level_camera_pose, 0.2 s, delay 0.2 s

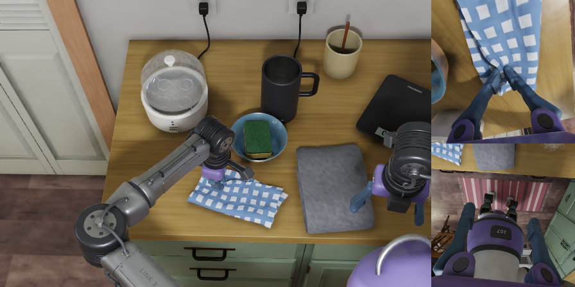R 267 926 425, 0 100 0, 97 0 -25, 100. L -53 1196 636, 0 100 0, -28 0 -96, 3. Camera 1228, -4 85 53, 100 5 0
R567732356500600500597500475100 L487799409500600500472500404003

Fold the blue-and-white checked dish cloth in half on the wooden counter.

L489799410500600500464500407016
